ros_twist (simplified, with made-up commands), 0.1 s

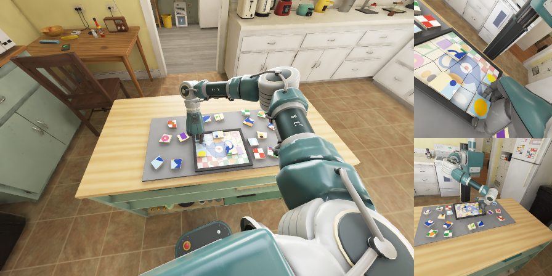R 513 -126 36, 9 -1 -100, -98 17 -9, 30, tips 15 16 124, 15 77 125, 6 45 63, -10 43 56, -22 42 51. Base. Camera 123 -27 578, 55 -19 -81, -33 -94 0

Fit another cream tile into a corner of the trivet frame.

twist: {linear: {x: 0.000, y: 0.000, z: 0.000}, angular: {x: 0.00, y: 0.00, z: 0.00}}
gripper: {position: 0.032}
thumb: {thumb_x: 0.000, thumb_y: 0.000, thumb_z: 0.000}
index: {index_x: 0.000, index_y: 0.000, index_z: 0.000}
middle: {middle_x: 0.000, middle_y: 0.000, middle_z: 0.000}
ring: {ring_x: 0.000, ring_y: 0.000, ring_z: 0.000}
little: {little_x: 0.000, little_y: 0.000, little_z: 0.000}
cmd_vel: {linear: {x: 0.000, y: 0.000}, angular: {z: 0.00}}
